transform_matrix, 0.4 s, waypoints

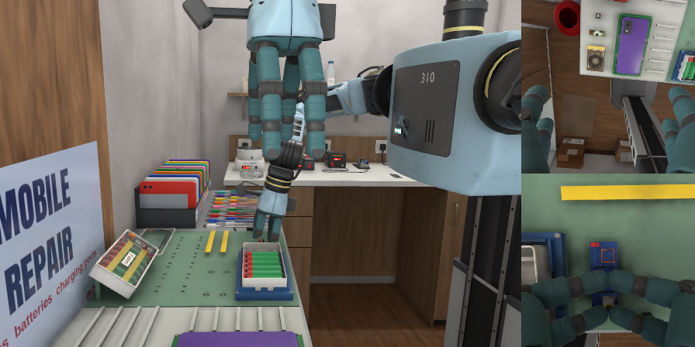R 361 -210 16, 24 -3 -97, -10 -100 0, 0, tips 18 -7 108, 19 7 108, -19 8 110, -19 -8 109. L 402 250 314, 0 0 -100, 0 -100 0, 112, tips 19 66 131, 19 -66 131, -19 -66 131, -19 66 131. Base. Camera 467 616 351, -12 -97 -20, -99 12 1
right matrix: 0.967 -0.097 0.237 0.361 -0.093 -0.995 -0.026 -0.210 0.239 0.003 -0.971 0.016; gripper: 0.000; thumb: 0.018 -0.007 0.108; index: 0.019 0.007 0.108; middle: -0.019 0.008 0.110; ring: -0.019 -0.008 0.109
left matrix: 1.000 0.000 -0.002 0.402 0.000 -1.000 0.001 0.250 -0.002 -0.001 -1.000 0.314; gripper: 0.112; thumb: 0.019 0.066 0.131; index: 0.019 -0.066 0.131; middle: -0.019 -0.066 0.131; ring: -0.019 0.066 0.131
base: 0.000 0.000 0.000

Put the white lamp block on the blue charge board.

right matrix: 0.967 -0.097 0.237 0.360 -0.093 -0.995 -0.026 -0.210 0.239 0.003 -0.971 0.014; gripper: 0.007; thumb: 0.018 -0.013 0.109; index: 0.019 0.012 0.109; middle: -0.019 0.012 0.109; ring: -0.019 -0.013 0.109
left matrix: 1.000 0.000 -0.001 0.402 0.000 -1.000 0.000 0.250 -0.001 0.000 -1.000 0.314
